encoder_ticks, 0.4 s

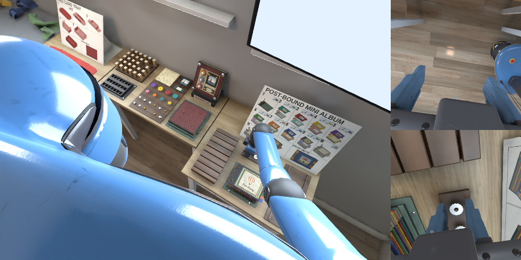R joints -25 32 35 0 -67 -66, 535 -1 27, 0 0 -100, 100 2 0, 30. L joints 70 27 76 0 -103 -70, 258 698 200, 0 0 -100, 0 -100 0, 94. Torso joints 831. Base. Camera 85 35 938, 40 25 -88, 54 -84 0
1762,2411,2452,2049,1283,1299,30,2842,2352,2917,2048,875,1254,94,831,0,0,2048

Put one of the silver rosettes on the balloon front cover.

1761,2415,2442,2049,1288,1300,0,2842,2353,2916,2048,875,1254,94,831,0,0,2048
